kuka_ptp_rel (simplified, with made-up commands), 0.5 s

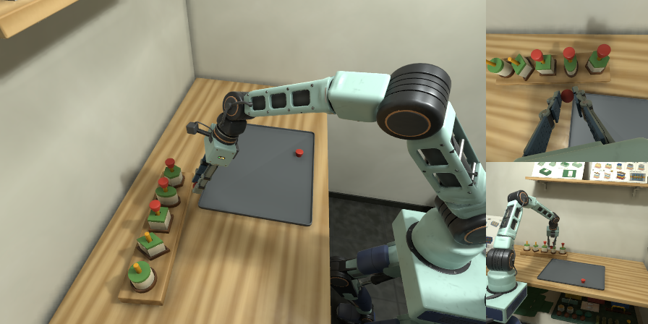R joints -11 36 -31 87 -134 -46 -61, 681 -52 963, 41 16 -90, 35 -94 0, 28. Torso joints 301. Base. Camera 454 461 1606, 13 -69 -71, -98 -20 1

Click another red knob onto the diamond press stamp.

PTP_REL {A1 -10.54, A2 3.19, A3 -1.71, A4 -8.71, A5 -3.97, A6 -2.04, A7 13.68}
GRIP(0.0)
